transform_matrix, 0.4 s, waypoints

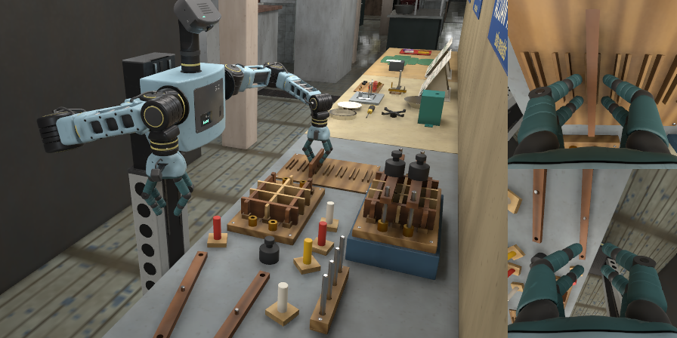R 273 -498 216, 0 0 -100, -94 -34 0, 26, tips 19 -21 131, 19 21 131, -19 21 131, -19 -21 131. L 399 339 48, 0 0 -100, 100 1 0, 27, tips 18 22 131, 19 -22 131, -19 -21 131, -19 22 131. Base. Camera 797 -1253 693, -36 85 -39, 92 39 0
right matrix: 0.339 -0.941 0.000 0.273 -0.941 -0.339 0.004 -0.498 -0.004 -0.001 -1.000 0.216; gripper: 0.026; thumb: 0.019 -0.021 0.131; index: 0.019 0.021 0.131; middle: -0.019 0.021 0.131; ring: -0.019 -0.021 0.131
left matrix: -0.011 1.000 -0.001 0.399 1.000 0.011 0.004 0.339 0.004 -0.001 -1.000 0.048; gripper: 0.027; thumb: 0.018 0.022 0.131; index: 0.019 -0.022 0.131; middle: -0.019 -0.021 0.131; ring: -0.019 0.022 0.131
base: 0.000 0.000 0.000

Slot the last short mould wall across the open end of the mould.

right matrix: 0.339 -0.941 0.000 0.272 -0.941 -0.339 0.004 -0.498 -0.004 -0.001 -1.000 0.216; gripper: 0.027; middle: -0.019 0.022 0.131
left matrix: -0.001 1.000 0.002 0.399 1.000 0.001 0.003 0.339 0.003 0.002 -1.000 0.048; gripper: 0.015; thumb: 0.018 0.015 0.131; index: 0.019 -0.017 0.131; middle: -0.019 -0.017 0.131; ring: -0.019 0.018 0.131
